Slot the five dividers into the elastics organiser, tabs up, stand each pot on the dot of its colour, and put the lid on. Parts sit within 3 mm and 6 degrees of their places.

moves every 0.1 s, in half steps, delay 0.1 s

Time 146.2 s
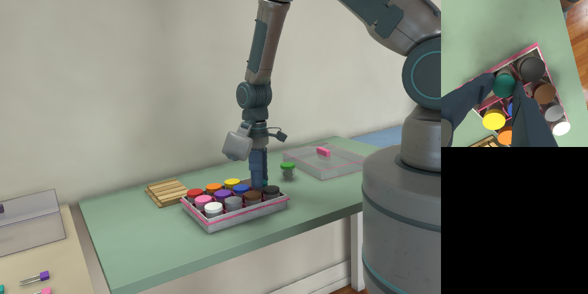C517 R513607509496599488468488406039e548459485

hold
hold
hold
hold
R502490499
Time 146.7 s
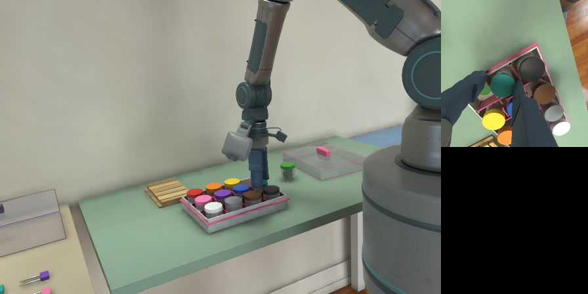C517 R513607509496599488468488406053e547459485

R503478496
R508468503
R519464520
R534468546500502500500
R555478573
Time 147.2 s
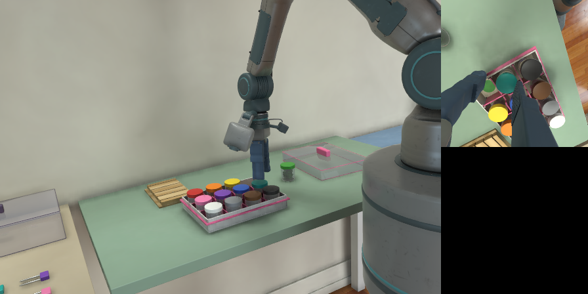C517 R515601512496599489468488406053e551455483

R566488588500502500500
R571494592500504500500
R568504587
R563514580501502497500
R548516563502502499500
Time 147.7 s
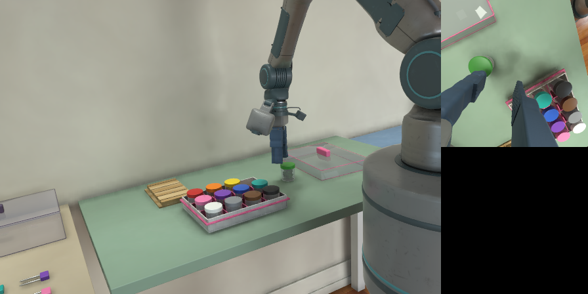C517 R532600535495599488465487407053e563457494

R530512538502502499500
R515506517
R504504504
R500502500
R499500498
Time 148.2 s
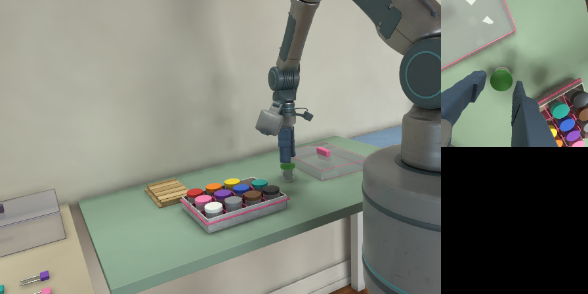C517 R538603543495599488464487407053e566461500

hold
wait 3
R498498496
hold
hold
hold
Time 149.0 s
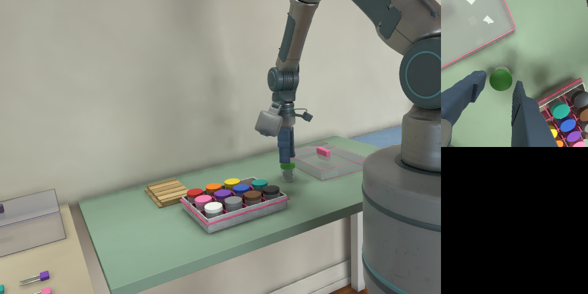C517 R538603543496599489464488407053e566461500

R501510497
R500522496
R500524500
R502518504
R503508501
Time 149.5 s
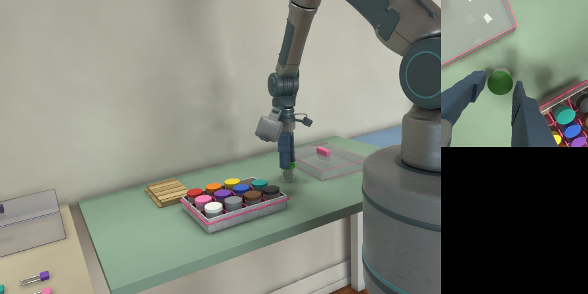C517 R538607543496599488464488407053e565464502

R502502499
hold
hold
R501498497500500500482
hold
hold
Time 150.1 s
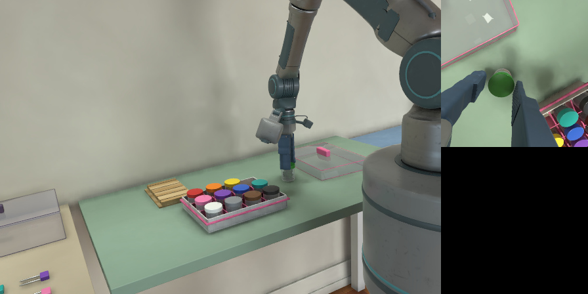C517 R538608544496599489464488407052e565465503

hold
R499494498
R499482498
R500464500
R502442499500500500494
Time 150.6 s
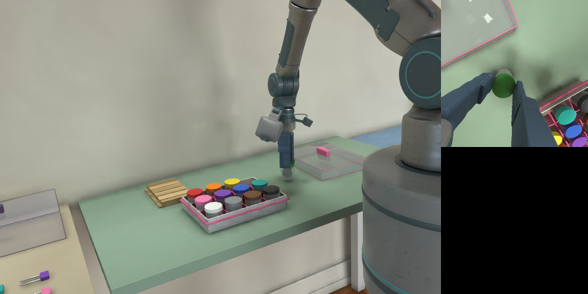C517 R538606544496599488464488407039e565464502

R500428496
R487434488
R469448478
R444464463500498500500
R425476448500496500500
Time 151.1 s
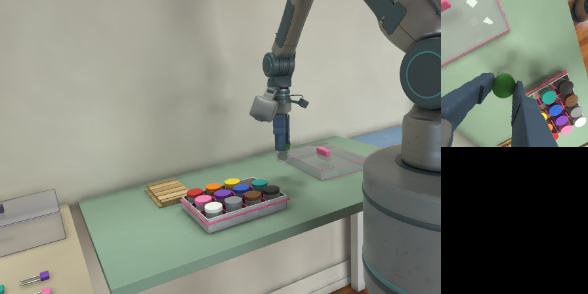C517 R533591540496599489464488407039e567455494

R417488441500496500500
R419498442
R424508446499498503500
R434514453499496503500
R454512467
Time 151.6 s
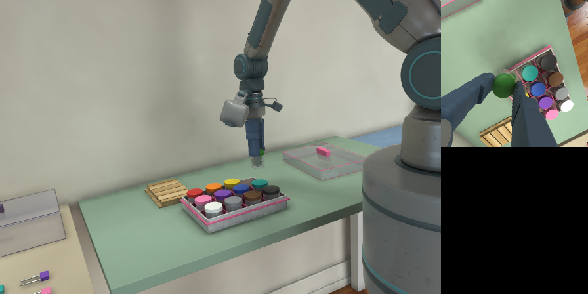C517 R512590525496599489467488406039e556454485

R475506481
R492504493
R499504498
hold
hold
